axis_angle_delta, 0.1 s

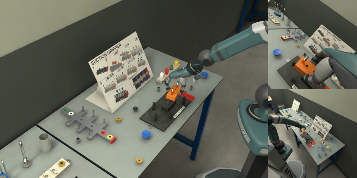R 471 -89 1002, 5 12 -99, 91 -42 -1, 38, tips 15 19 124, 21 73 125, 4 73 125. Base. Camera 677 1057 1906, -1 -78 -62, -100 -3 5

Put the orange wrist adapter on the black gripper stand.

position: 0.1 -1.8 -1.0; rotation: -0.11 0.07 -0.99 1.9; gripper: 2.4; thumb: 0.2 2.2 -0.5; index: -0.1 -1.5 -0.4; middle: 0.0 -0.6 -0.1
base: 0.0 0.0 0.0
